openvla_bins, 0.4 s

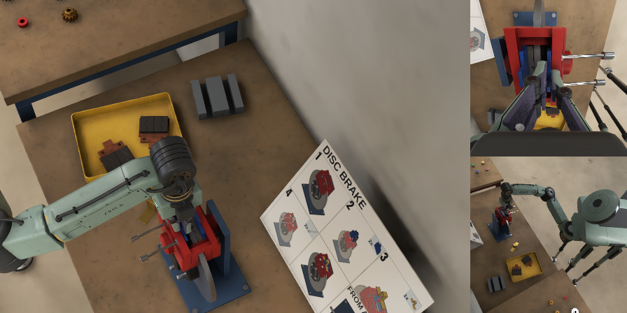R -111 133 1572, -1 50 86, -90 38 -23, 5. Base. Camera 1722, 2 -51 -86

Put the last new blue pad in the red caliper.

128 128 128 129 127 129 39 128 128 128
